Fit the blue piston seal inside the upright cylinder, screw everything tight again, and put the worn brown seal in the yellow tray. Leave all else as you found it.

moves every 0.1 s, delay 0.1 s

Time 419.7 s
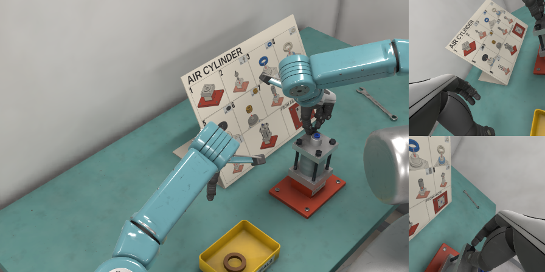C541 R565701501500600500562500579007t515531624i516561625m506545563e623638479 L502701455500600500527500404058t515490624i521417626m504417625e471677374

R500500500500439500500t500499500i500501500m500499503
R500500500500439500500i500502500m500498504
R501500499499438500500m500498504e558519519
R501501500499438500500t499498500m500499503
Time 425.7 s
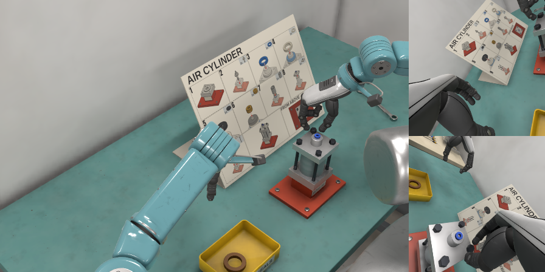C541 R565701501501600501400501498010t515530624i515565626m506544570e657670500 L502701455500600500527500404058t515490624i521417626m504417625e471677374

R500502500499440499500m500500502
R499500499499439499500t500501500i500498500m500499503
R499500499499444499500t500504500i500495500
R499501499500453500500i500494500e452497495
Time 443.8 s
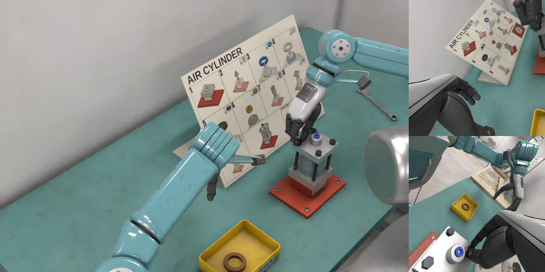C541 R556701491501600501413502450000t516536623i516559625m507544564e643668500 L502701455500600500527500404058t515490624i521417626m504417625e471676373

R500501501500553501500e529472490
R500501501500552501500e518462485
R500501501500552501500
R500501501500552501500
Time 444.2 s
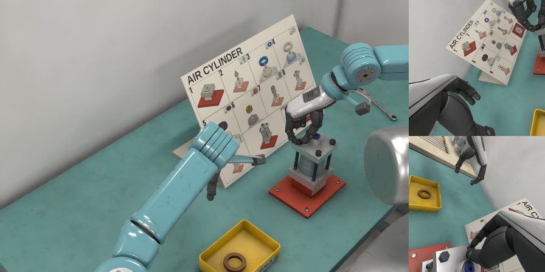C541 R556701491501600500401501514001t516536623i516559625m507545563e651658496 L502700455500600500527500404058t515490624i521417626m504417625e471676373

R500501501500552501500e481466481
R500501501500554500500
R500501501500555500500e462469476
R500500501501556500500
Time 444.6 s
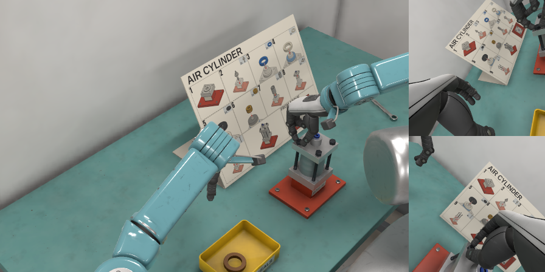C541 R556702491500600499446501584001t516535624i516558625m507545563e640641486 L502701455500600500527500404058t515490624i521417626m504417625e471676374

R500500501501556500500
R500501501500553500500e453501487
R500501501500550500500e458510493
R500501501500546500500
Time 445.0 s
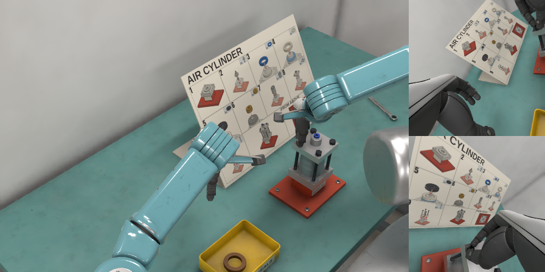C541 R556701491500600499520501598002t515535624i516557625m507545563e621639479 L502701455500600500527500404058t515490624i521417626m504417625e471676374

R500501500500542500500e466504485
R501501500500538500500
R500501500500535500500
R500502500500531500500t502510497i501493498e480515499
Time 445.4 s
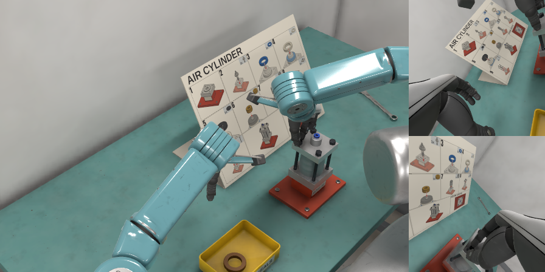C541 R556701491499600500570500572000t514536624i516555624m507545563e609641474 L502701455500600500527500404058t515490624i521417626m504417625e471676374

R500503500499526500500t502505499i500499500m500500502e484519505
R500504500499518500500i500500501m500499503
R499505500499510500500t502502500i500499500
R499505500499505500500
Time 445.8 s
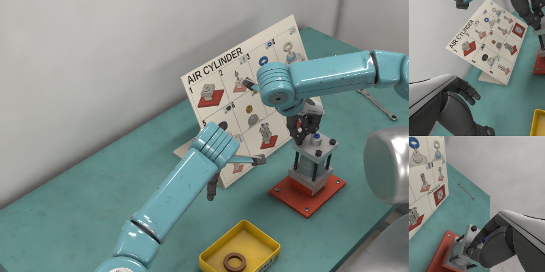C541 R556700491500600501587500549000t514540623i517553624m507544565e605646475 L502701455500600500527500404058t515490624i521417626m504417625e471676374

Rt502504499i500497499
Rt502505498i500496498
Rt503506498m500501499
Rt503507498i501495498m500501498
Rt503506498i501496498m500500499
R499504500t502500500i500502500m500499503
R499501501499488500500t502493502i499509502
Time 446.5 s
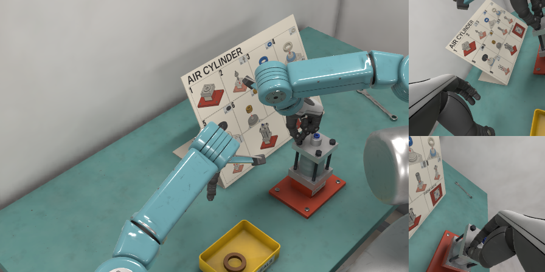C541 R556700491500600501588500547000t514540622i517553623m507545564e604647474 L502701455500600500527500404058t515490624i521417626m504417625e471676373

R499497501499466500500t501489502i498511502m499499508e520481499
R500493500499448500500t501488502i498511502
R501489498500442500500t500491501i499505501m500500505
R502487497499441501500t500497500i500501500
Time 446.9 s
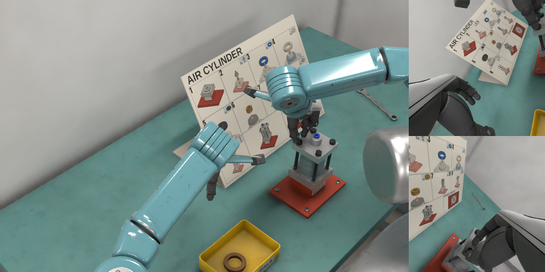C541 R556699491501600500553500585009t515530624i515564625m506543573e616639477 L502700455500600500527500404058t515490624i521417626m504417625e471676373

R505488495499441501500t500501500m500500501
R508491493500441500500e558505522
R509496491500442500500t500501500e558513522
R509499491499442500500e554524523
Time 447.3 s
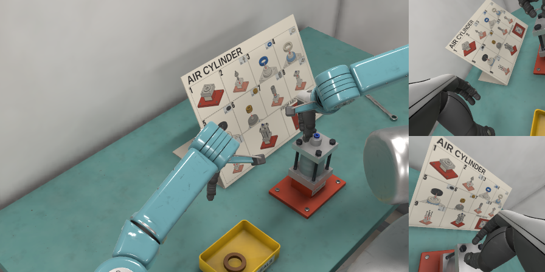C541 R558694489500600500470500595010t515529624i516564625m506543574e639641486 L502701455500600500527500404058t515490624i521417626m504417625e471676373

R509501492499441500500e548532522
R508501492499442500500e541533518
R508501492499443500500
R508501493499444500500
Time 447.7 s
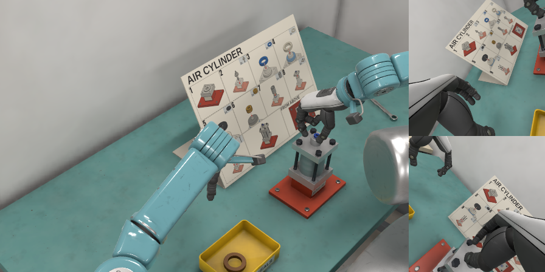C541 R562694485501600501409500541010t515529624i516564625m506543574e656654494 L502701455500600500527500404058t515490624i521417626m504417625e471677374

R508501493499444500500
R507502493498444500500
R504505495498443499500e478525511
R501509498499442499500e464521509
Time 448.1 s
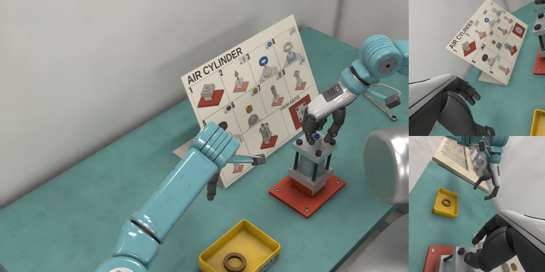C541 R565695482500600501407500462010t515529624i516564625m506543574e653667499 L502701455500600500527500404058t515490624i521417626m504417625e471676374

R500511499499441499500e455518506
R500513499499440499500e448515502
R499512499499440498500e445507496
R499509499499444498500t500504500i500497500e446504492
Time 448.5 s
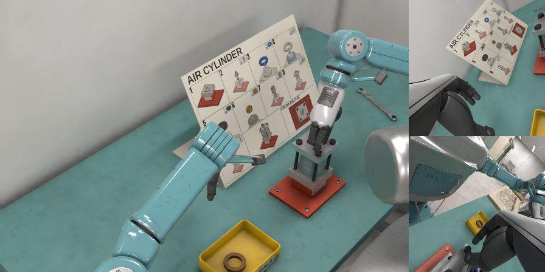C541 R565699482499600502457501410010t515529624i516564625m506543574e640672500 L502701455500600500527500404058t515490624i521417626m504417625e471676373

R499506499499455498500t499503500i500496500e457500490
R499505500499469498500t498502500i500496500
R500503500500484499500t499499500
Rt500502500i501496499
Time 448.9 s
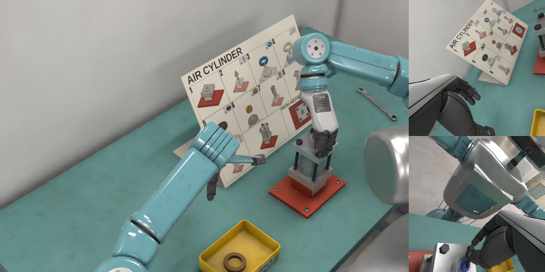C541 R565701482500600500524500403003t516535624i516561625m506543574e622673497 L502701455500600500527500404058t515490624i521417626m504417625e471676374

Rt500506499i501493498m500500497
hold
Rm500500497
R500500500500516500500m500500497
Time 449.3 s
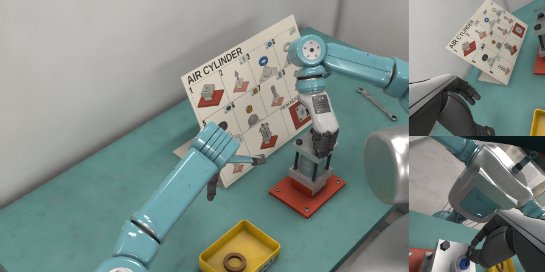C541 R565701482500600500526500403001t515536624i516560625m506543571e622673497 L502701455500600500527500404058t515490624i521417626m504417625e471676373

R500500500500538500500m500500497
R501501501500551500500m500500497e546500511
R500501501499555500500t501506498i501493498m500500497
R500500501499556500500t502508497i501491497m500500497e553494503
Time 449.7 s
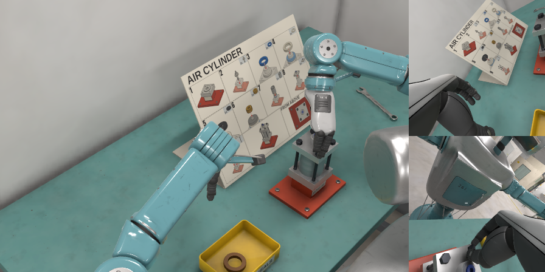C541 R565702482501600501472501404001t514536624i516560625m506544568e638673501 L502701455500600500527500404058t515490624i521417626m504417625e471677374

R500500501500556501500t502509497i501490497m500500497
R500500501500556501500t502510497i502488496m500500497e544484494
R500501501500556501500t501511496i502487495m500501498
R500500501500554501500m500501498
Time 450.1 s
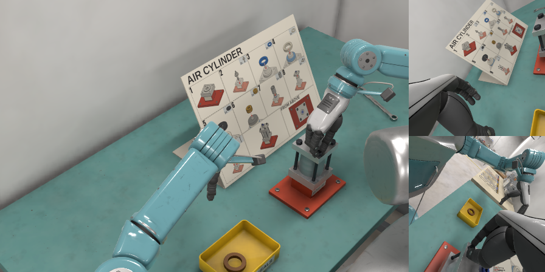C541 R565702482501600501417501445000t515537624i516560625m507544565e652669500 L502701455500600500527500404058t515490624i521417626m504417625e471676373

R500500501500552501500e516471487
R500500501500552501500i502487496
R500500501500552501500
R500500501500553501500
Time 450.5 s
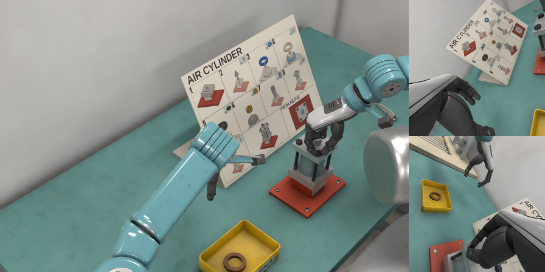C541 R565702482501600500404501527000t516537623i516559625m507545563e658654494 L502701455500600500527500404058t515490624i521417626m504417625e471676373

R500501501500555500500e468465484
R500501501500556500500
R500500501501556500500
R500500501501554500500e452476478
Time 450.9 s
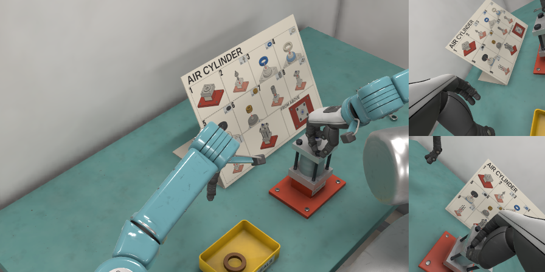C541 R565702482500600499451501587001t515536624i516558625m507545563e643641487 L502701455500600500527500404058t515490624i521417626m504417625e471677374

R500500501501551500500t502513496i502489496
R501500500500548500500
R501501500500545500500i501492497e464495484
R500503500500541500500t504507498i500498499m500500501
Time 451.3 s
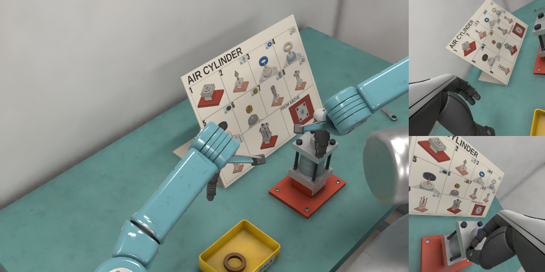C541 R565701482500600500522500598000t514537623i517555624m507545563e626636478 L502701455500600500527500404058t515490624i521417626m504417625e471676374

R499504500500537500500t502503499i500499500m500500503
R499505501499532500500t501502500i500499500
R499505501499528500500t502503500i500498500
R500505500499522500500t502504499i500497499e486503495
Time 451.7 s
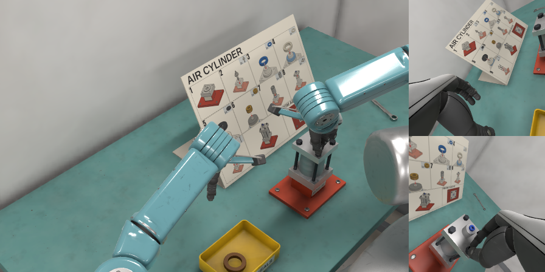C541 R565700482500600500563500577000t514540622i517553623m507544565e618637475 L502701455500600500527500404058t515490624i521417626m504417625e471676374

R500505500499514500500
R499505500499507500500t503506498i501496498m500500499
Rt503507498i501495498
Ri501494498m500500498
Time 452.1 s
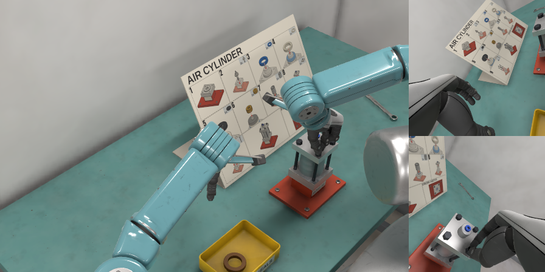C541 R565700482500600500580500560000t513541622i517553623m507545565e614637473 L502701455500600500527500404058t515490624i521417626m504417625e471676374

hold
hold
R499504501t503508497
R499503501499496500500t503504499i500497499m500500501
R499499501499479500500t502496501i499505501m500500504
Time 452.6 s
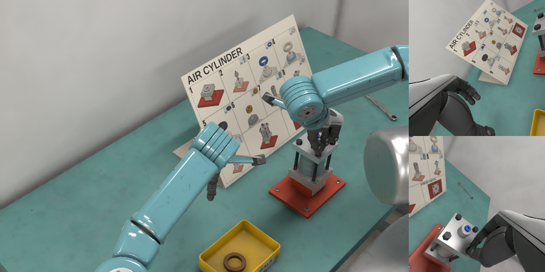C541 R565700482500600500579499561000t513541622i517553623m507545564e614637474 L502701455500600500527500404058t515490624i521417626m504417625e471676373

R499495501499460501500t502490502i498511502m500499509
R500490501500450501500t501489502i498511502
R500487502500448501500i499507501e541495512
R500486510500448500500m499500502e546501516
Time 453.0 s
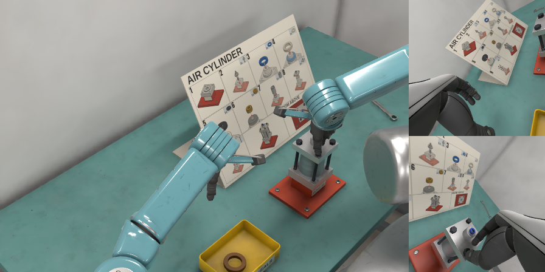C541 R565698482500600500535500594007t515532624i515563625m507544572e623636477 L502701455500600500527500404058t515490624i521417626m504417625e471676374

R500486518500449500500m499500502e551510521
R501491521499449500500e551521525
R500497521499449500500m500500501e549529525
R500501521500449500500e545533522
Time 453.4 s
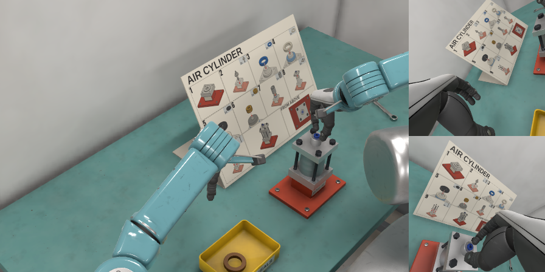C541 R565693490501600499454501589009t515530625i515564625m506544574e648642488 L502701455500600500527500404058t515490624i521417626m504417625e471676373

R500501522500449500500e538537520
R501501521500449501500e528536516
R501502521500450501500e516534514
R500506515500450500500e506532513
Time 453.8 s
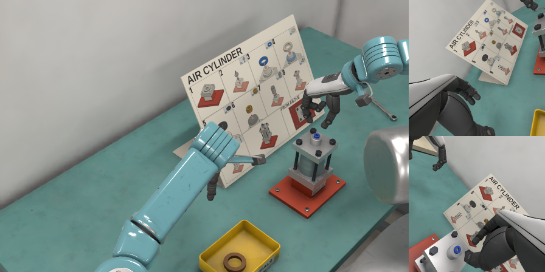C541 R565693499500600500406500535010t515530625i515564625m506544574e659657495 L502701455500600500527500404058t515490624i521417626m504417625e471677374

R500511508500449500500e494530513
R500514502500449500500e484527512
R499514501500448500500e476524510
R499512500500448500500e466519508
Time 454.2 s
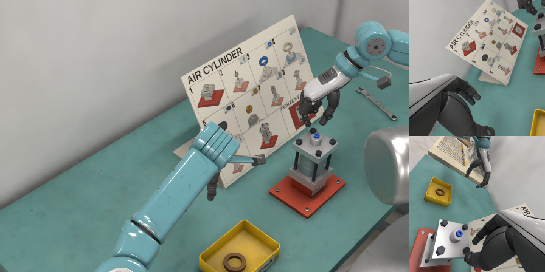C541 R565698501501600500407501463010t515529625i515564625m506544574e654668500 L502701455500600500527500404058t515490624i521417626m504417625e471677374

R500509500500448500500t500503500i500498500e458515505
R500507500500448500500t500506500i500495500e454509500
R499506500500450500500e451503496
R499503499501467500500t500501500i500499500
